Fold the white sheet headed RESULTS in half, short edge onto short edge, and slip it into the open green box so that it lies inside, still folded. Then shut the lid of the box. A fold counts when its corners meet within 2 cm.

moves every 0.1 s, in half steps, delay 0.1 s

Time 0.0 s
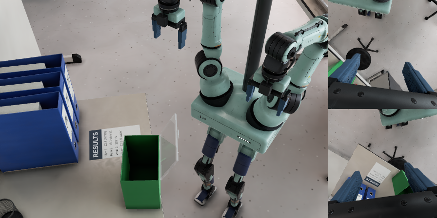C548 R504692501500600500581500441094e544673550 L578709440500600500581500441094e630674489

hold
R494508496500496500500
R484522490500492500500
R465546477500482500500
R445570464500474500500
R428590452500466500500
R419602446500460500500
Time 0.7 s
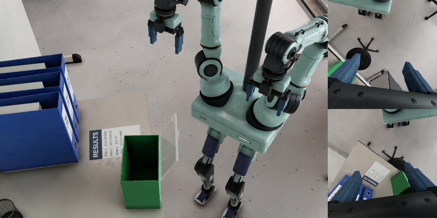C548 R498699497500600500586500449094e538673550 L578709440500600500581500441094e630674489

R416608445500458500500
R416608445498456501500
R418608444498456501500
R415610443498456501500
R415610443500458500500
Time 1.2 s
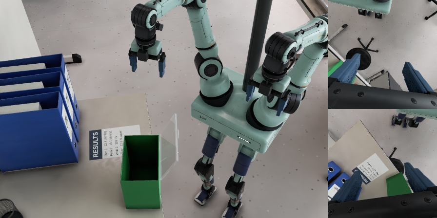C548 R481721487500600500597500477094e520677547 L578709440500600500581500441094e630674489

R415610443500458500500
R415608443498458501500
R415608443498458501500e391564463
R416608445498464501500e397570461
R419606446498474501500e407574458
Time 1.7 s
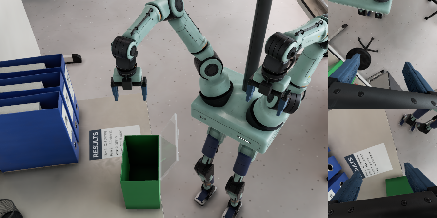C548 R464742475500600501600500506094e497688540 L578709440500600500581500441094e630674489

R422604449498484501500e418574455
R426602451
R435590458
R449570467
R465546479
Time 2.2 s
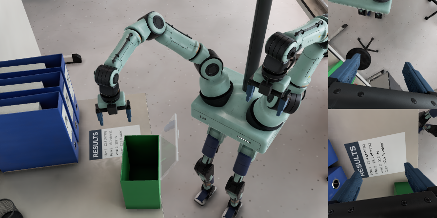C548 R450763466501600500599499516094e483702531 L578709440500600500581500441094e630674489

hold
hold
hold
hold
R500502500
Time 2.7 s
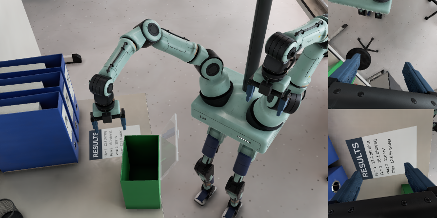C548 R446767464500600500599500515094e482704530 L578709440500600500581500441094e630674489

R500508500
R503520501
R504540505
R507560505503502501500
R508572507
R509576505
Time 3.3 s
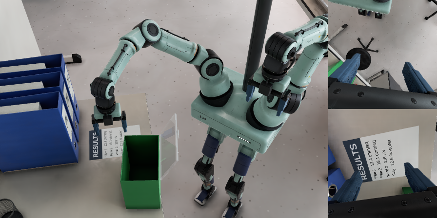C548 R447773464500600500599500515094e481705530 L578709440500600500581500441094e630674489

R506568504500500500500
R504558503
R501542502
R500530500
R500516500
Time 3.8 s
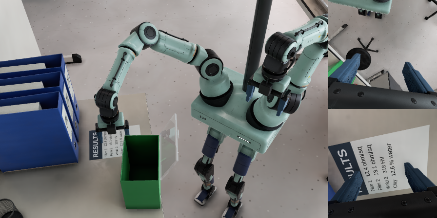C548 R448786465500600501599500515094e479708530 L578709440500600500581500441094e630674489

hold
hold
hold
R500502500
R500504500
R500508500
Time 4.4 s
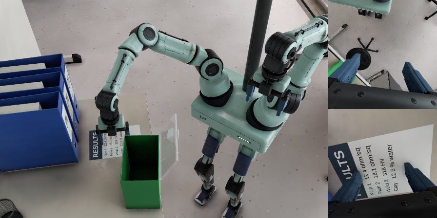C548 R448787465500600500599500515094e479708530 L578709440500600500581500441094e630674489

R500510500e493508503
R500512500
R500512500
R500512500
R500500500
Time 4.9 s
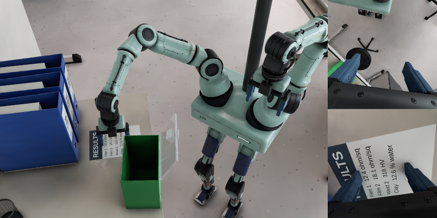C548 R448789465500600500599500515094e478709530 L578709440500600500581500441094e630674489

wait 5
R499502498
R499506498
hold
R500506500500500500496
hold
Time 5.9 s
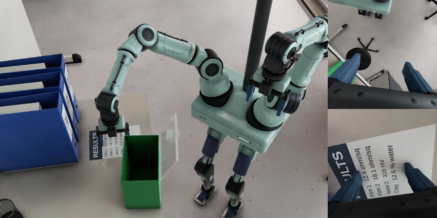C548 R448789465500600500599500515090e478709530 L578709440500600500581500441094e630674489

hold
hold
R500506500500500500497
R500506500500500500497
R500506500500500500493
hold
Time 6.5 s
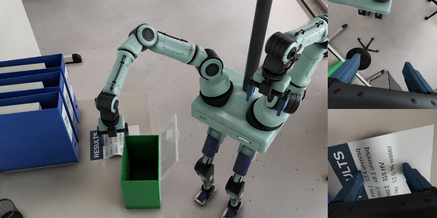C548 R448789465500600500599500515081e478709530 L578709440500600500581500441094e630674489

hold
hold
R498506501500500500490
R498506501500500500490
hold
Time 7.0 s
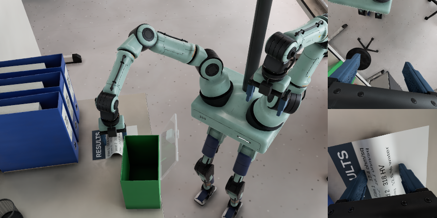C548 R448789465500600500599500515071e478709530 L578709440500600500581500441094e630674489

hold
R498506501500500500490
hold
hold
hold
R500506500500500500490
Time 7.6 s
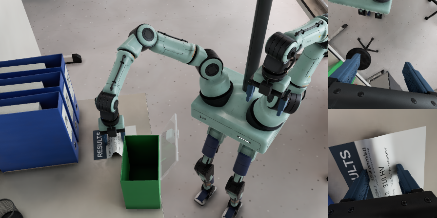C548 R448789465500600500599500515061e478709530 L578709440500600500581500441094e630674489

hold
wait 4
R500504500500500500497
R500500500
R500496500500500500494
R500492500
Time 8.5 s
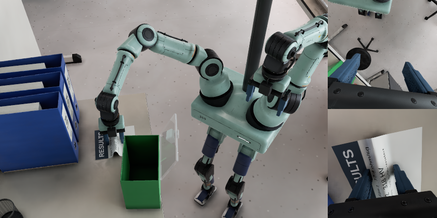C548 R448789465500600500599500515042e478709530 L578709440500600500581500441094e630674489

R500488500500500500494
R500484500
R500482500500500500497
R500480500
R500478500500500500497
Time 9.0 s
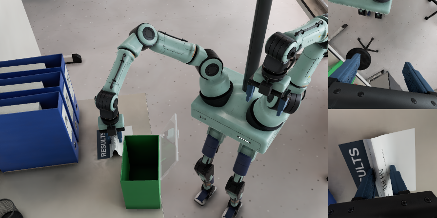C548 R448786465500600500599500515033e479708530 L578709440500600500581500441094e630674489

R500474500
R500470500500500500494 L496500502503498501500
R500466500 L489500505509494500500
R500460500500500500490 L477502511518486500495
R500456500 L461506521529478501500
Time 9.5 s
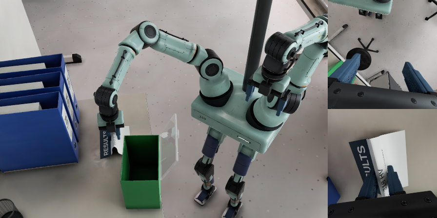C548 R448780465500600500599500515014e480706531 L577709441500600502582501442094e630674487

R500450500500500500493 L449508527540470501495
R500446500500500500493 L442508532547466500500
R508446503 L439506534549464501496
R519454507500496500500 L436506533549464501500
R542452513500490500500 L436504533549464501496
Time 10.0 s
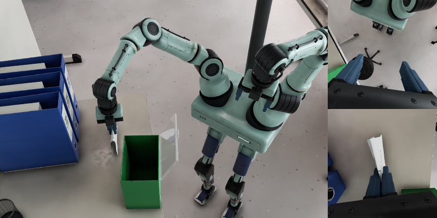C548 R448770465500600500599500515006e483702531 L567711446496595530592515463081e627676470

R569442523500482500500 L434504534549464501500
R590428530500476500500 L433502532550462503496
R603418535500474500500 L433502532550462503500
R608416535502472499500 L434502529550462503496
R609416534502472499500 L434502529549464501500
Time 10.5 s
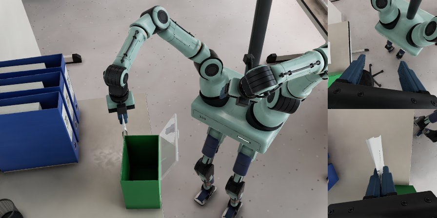C548 R463757470499600500596501528006e495689539 L554711453484580558597523494069e625680457

R609416534502472499500 L433502528547464502496
R608416535502472499500 L432502526547464502500
R608416535499472498500 L432500526547464502496
R608416535499472498500 L434500525547464502500
R609416534499472498500e633460523 L433500523547462502496
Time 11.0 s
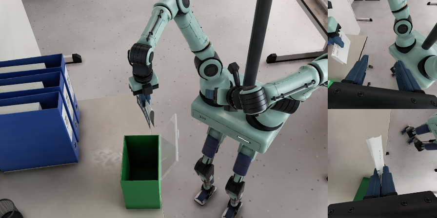C548 R485740477499600500589501546006e517677546 L540712458467558575594520526061e624682452

R608416535502472499500e628470521 L433500521549462501500
R597424531502474499500 L433500521549462501496
R578438525502480499500 L432500519547462502500
R552460515499486498500 L439500516543466502500
R527478509 L451500513534474501500
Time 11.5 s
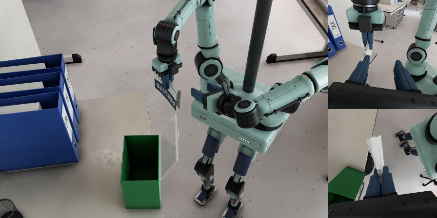C548 R504725483499600500580501561006e538673550 L527712463447531579584507554053e624684450

L469500508522482500500
L485500505512490501500
L494500501
hold
hold
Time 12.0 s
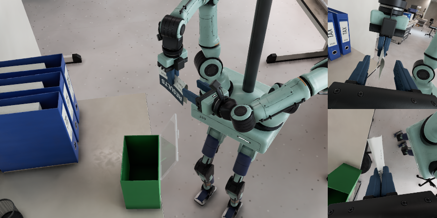C548 R506723484500600500578500562006e539673551 L521712464439521576578500563053e624684450

L493502508500500500497
L485506520500500500490
L473510537e490508485
L462514549500500500493
L454516557
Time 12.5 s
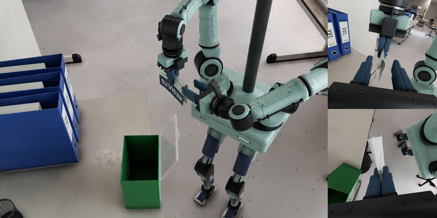C548 R506723484500600500578500562006e539673551 L519713468439521576578500563036e623685448

L453518560
L461514552
L471512541
L483506524498500501500
L492504511498500501497
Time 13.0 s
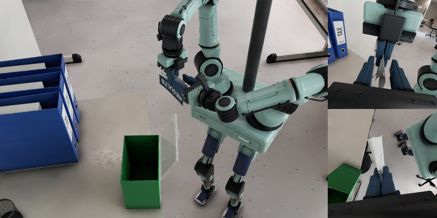C548 R506723484500600500578500562006e539673551 L511716478439521576578500562036e619687444

hold
L500500500
hold
L500500500500500500467
hold
